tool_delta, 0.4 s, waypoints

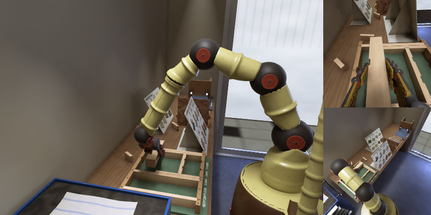R -22 593 1106, 17 68 72, 98 -1 -21, 49. Base. Camera 1506, 1 30 95, 100 -2 0

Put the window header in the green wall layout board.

R496499503500501500489 B500500500
